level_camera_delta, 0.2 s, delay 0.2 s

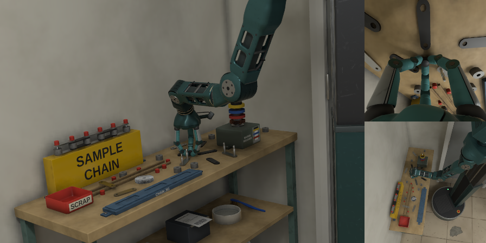R -21 556 1867, 0 100 1, -19 1 -98, 11, tips 0 -15 152, 13 7 153, -10 6 152. Base. Camera 571, -2 23 97, 100 8 0

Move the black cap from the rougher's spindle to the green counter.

R500501499500500500505t500498499i502501500m498501500 B500500500
